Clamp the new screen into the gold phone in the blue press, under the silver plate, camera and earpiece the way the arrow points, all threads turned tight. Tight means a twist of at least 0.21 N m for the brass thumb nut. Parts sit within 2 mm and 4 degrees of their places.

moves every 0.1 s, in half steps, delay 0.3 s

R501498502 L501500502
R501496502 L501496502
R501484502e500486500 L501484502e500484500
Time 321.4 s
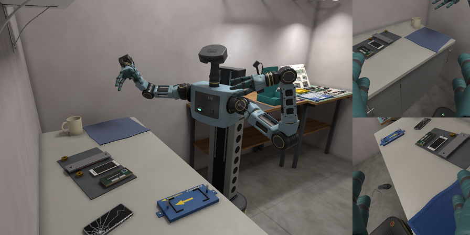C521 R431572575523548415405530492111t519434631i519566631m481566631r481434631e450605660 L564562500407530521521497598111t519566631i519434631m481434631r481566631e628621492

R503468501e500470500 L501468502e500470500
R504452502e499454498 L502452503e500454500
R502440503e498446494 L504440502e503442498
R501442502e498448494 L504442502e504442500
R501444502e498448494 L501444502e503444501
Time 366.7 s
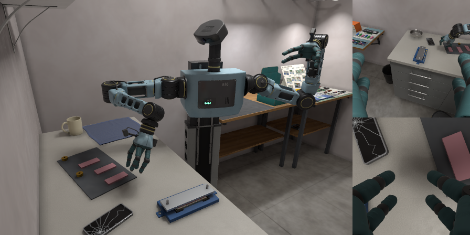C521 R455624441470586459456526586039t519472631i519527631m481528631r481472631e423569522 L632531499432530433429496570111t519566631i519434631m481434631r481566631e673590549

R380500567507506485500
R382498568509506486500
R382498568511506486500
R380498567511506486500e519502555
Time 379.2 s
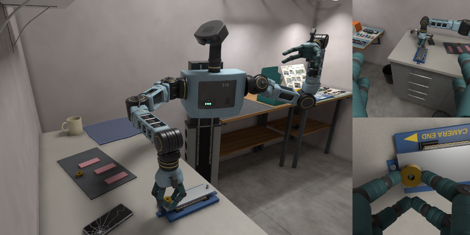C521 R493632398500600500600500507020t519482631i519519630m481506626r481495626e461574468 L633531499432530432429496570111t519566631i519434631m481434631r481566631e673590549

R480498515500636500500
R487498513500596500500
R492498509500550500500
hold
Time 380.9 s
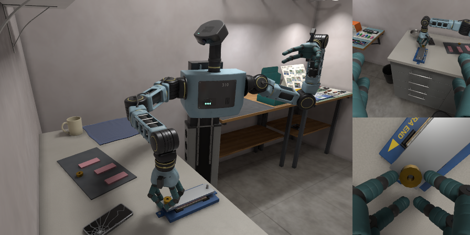C521 R493632398500600500600500504030t519476631i519523631m481515628r481485628e461575468 L632531499432530433429496570111t519566631i519434631m481434631r481566631e673590549

R516500518500356500500m500503501r500497501
R511498522500356500500m500502501r500498501
R505498525501356498500
R500498526501356498500e482492509
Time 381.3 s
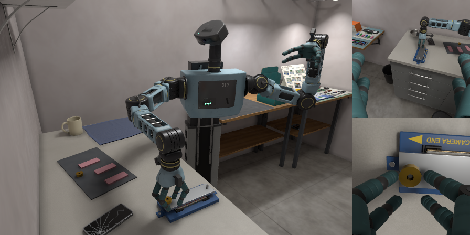C521 R496632400500600500569500573030t519476631i519523631m481522631r481478630e461575468 L632531499432530432429496570111t519566631i519434631m481434631r481566631e673590549

R495500525501356498500
R491500524500356500500
R487500523500354500500
R482498519500354500500
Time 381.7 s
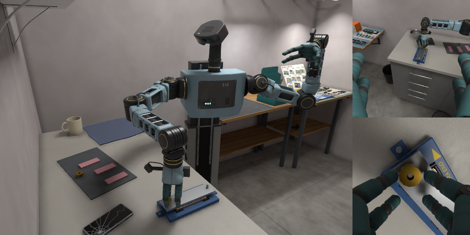C521 R498632404500600500487500599030t519476631i519523631m481523631r481477631e458574470 L632531499432530432429496570111t519566631i519434631m481434631r481566631e672590549

R480498515500356500500
R477498509500356500500
R476498504501356498500
R474500500501356498500
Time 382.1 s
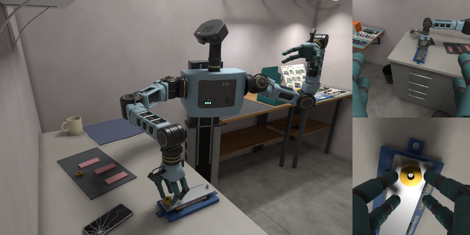C521 R495632407500600500415500552030t519476631i519523631m481523631r481477631e454574472 L632531499432530433429496570111t519566631i519434631m481434631r481566631e672590549

R477500494500356500500
R479500491500356500500
R483498486500354500500
R487498484500354500500
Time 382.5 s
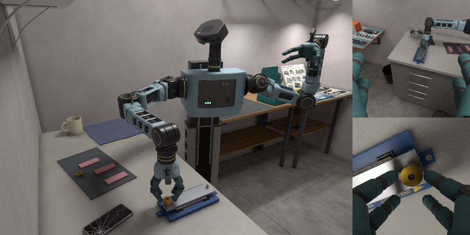C521 R491632407500600500409500457030t519476631i519523631m481523631r481477631e452574473 L632531499432530432429496570111t519566631i519434631m481434631r481566631e672590549

R491498480500356500500
R495500481500358500500
R500500482500366500500e520486488
R502498488500404500500e515478491
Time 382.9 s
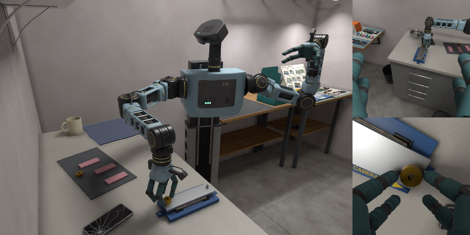C521 R488632404500600500476500403030t519476631i519523631m481523631r481477631e453574472 L632531499432530432429496570111t519566631i519434631m481434631r481566631e672590549

R502498494500450500500
hold
hold
hold
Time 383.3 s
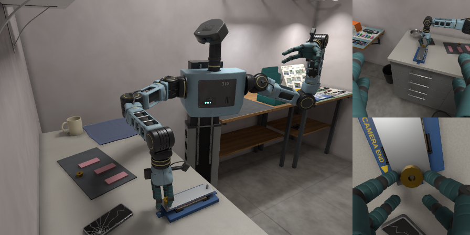C521 R489632401500600501537501407030t519476631i519523631m481523631r481477631e456571470 L632531499432530432429496570111t519566631i519434631m481434631r481566631e672590549

R496498502t500505500i500496500m500495500r500505500
R496498502498504499500
R496498502498508499500t500505500i500496500m500495500r500505500
R497498503500516500500t500501500i500499500m500499500r500501500
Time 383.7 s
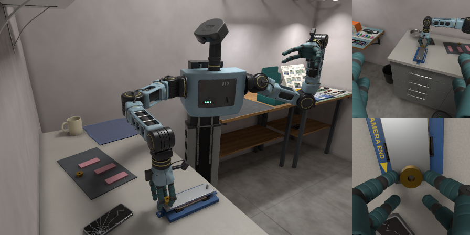C521 R489632401500600501539501408028t519478631i519522631m481522631r481478631e456571470 L632531499432530432429496570111t519566631i519434631m481434631r481566631e672590549

R498500506500534500500t500513495i500480492m500481492r500519492
R497500510500556500500t500525487i500464480m500465479r500535479
R497500516500588500500t500530483i500458472m500462472r500538472
R501498521500618500500t500527486i500462476m500475482r500525482
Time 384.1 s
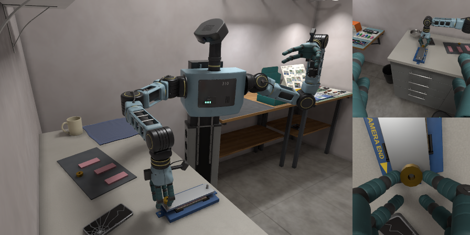C521 R488632401500600500530500404022t519481631i519519631m481515630r481485630e456571471 L632531499432530432429496570111t519566631i519434631m481434631r481566631e672590549

R505498522500636500500t500525487i500463477m500477484r500523484
R508498522500642500500t500524488i500464478m500478485r500522485
R513498519500644500500i500464479m500478486r500522486e492496506
R516498516500646500500i500465479m500479486r500521486e498492499
